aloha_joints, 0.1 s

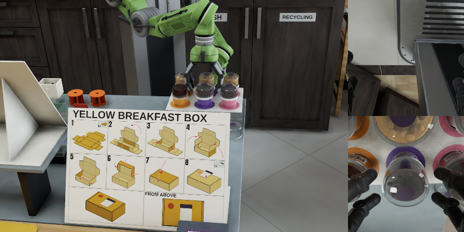R joints -9 -24 69 68 119 141 86, 469 -160 910, 9 -9 -99, 69 72 -1, 70, tips 19 -43 146, 18 43 147, -18 42 146, -18 -43 146. L joints -8 -35 -8 102 157 87 -108, 77 189 598, -25 0 -97, 0 -100 0, 126, tips 18 74 147, 18 -74 147, -18 -74 147, -18 74 147. Torso joints 729. Base. Camera 1596 -1004 1604, -73 47 -50, 56 83 -5
[-0.140, -0.607, -0.140, 1.779, 2.732, 1.526, -1.889, 1.00, 0.018, 0.074, 0.147, 0.018, -0.074, 0.147, -0.018, -0.074, 0.147, -0.018, 0.074, 0.147, -0.165, -0.412, 1.205, 1.193, 2.072, 2.463, 1.497, 0.55, 0.019, -0.043, 0.146, 0.018, 0.043, 0.147, -0.018, 0.042, 0.146, -0.018, -0.043, 0.146, 0.729, 0.000, 0.000, 0.000]

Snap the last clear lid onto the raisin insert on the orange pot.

[-0.141, -0.606, -0.140, 1.778, 2.733, 1.526, -1.887, 1.00, 0.018, 0.074, 0.147, 0.018, -0.074, 0.147, -0.018, -0.074, 0.147, -0.018, 0.074, 0.147, -0.164, -0.422, 1.233, 1.186, 2.055, 2.485, 1.479, 0.57, 0.019, -0.044, 0.146, 0.018, 0.044, 0.147, -0.018, 0.044, 0.146, -0.018, -0.044, 0.146, 0.729, 0.000, 0.000, -0.001]
